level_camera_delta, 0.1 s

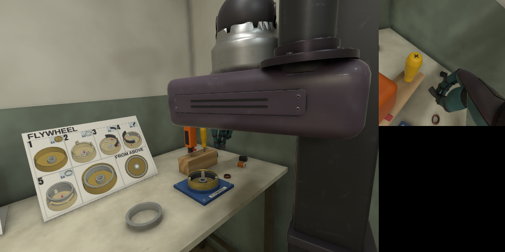R 115 246 779, -6 100 6, 72 0 70, 3, tips 15 37 124, 24 55 125, 6 56 125, -10 43 55, -22 42 51. Base. Camera 374, -1 20 98, 100 7 0

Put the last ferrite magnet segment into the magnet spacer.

R460499445500501500497t501510497i499495499m500496498r500500500l500500500 B500500500
